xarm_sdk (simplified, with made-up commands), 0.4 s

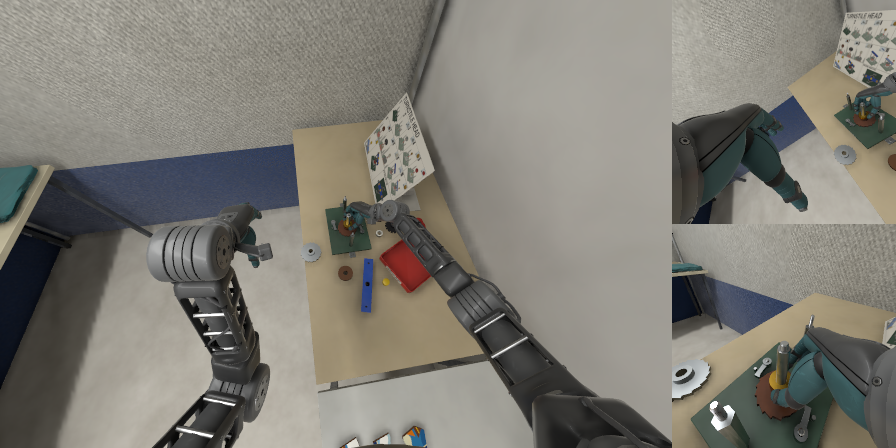R 623 -119 51, -15 46 -88, 95 32 1, 16, tips 15 23 124, 16 66 126, 6 43 70, -10 40 62. L 451 141 380, 0 0 -100, -100 0 0, 96, tips 15 12 123, 21 -106 124, 4 -106 125, -13 -107 122. Base. Head -9 63. Camera 222 -9 847, 45 -7 -89, -15 -99 0
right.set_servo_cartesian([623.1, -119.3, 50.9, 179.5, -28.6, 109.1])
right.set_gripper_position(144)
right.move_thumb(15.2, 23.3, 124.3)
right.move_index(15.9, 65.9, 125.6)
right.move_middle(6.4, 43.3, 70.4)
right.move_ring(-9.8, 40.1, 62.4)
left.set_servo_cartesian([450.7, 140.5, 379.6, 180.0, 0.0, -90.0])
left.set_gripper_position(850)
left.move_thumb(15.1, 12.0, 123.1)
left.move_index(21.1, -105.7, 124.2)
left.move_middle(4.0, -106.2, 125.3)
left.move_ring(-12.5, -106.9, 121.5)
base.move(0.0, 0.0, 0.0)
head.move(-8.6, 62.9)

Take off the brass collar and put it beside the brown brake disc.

right.set_servo_cartesian([623.3, -119.5, 111.6, 179.5, -28.7, 109.1])
right.set_gripper_position(16)
right.move_thumb(16.9, 42.3, 119.6)
right.move_index(18.0, 47.6, 119.5)
right.move_middle(6.5, 43.4, 66.4)
right.move_ring(-9.8, 40.4, 58.3)
left.set_servo_cartesian([450.7, 140.1, 379.6, 180.0, 0.0, -90.0])
head.move(-8.6, 62.8)
